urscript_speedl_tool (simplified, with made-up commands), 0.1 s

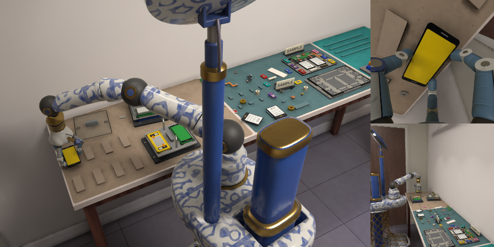R -511 1017 1030, 0 100 0, -88 0 -47, 69, tips 0 -44 147, 36 21 146, -36 21 147. Base. Camera 1046, -2 64 77, 100 4 0

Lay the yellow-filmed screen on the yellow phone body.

speedl(in_tool([0.050, -0.150, -0.127, 0.00, 0.00, 0.00]), a=5)
rq_move(157)
set_thumb([0.000, 0.000, 0.000])
set_index([0.000, -0.009, -0.002])
set_middle([0.000, 0.000, 0.000])
set_base([0.000, 0.000, 0.00])
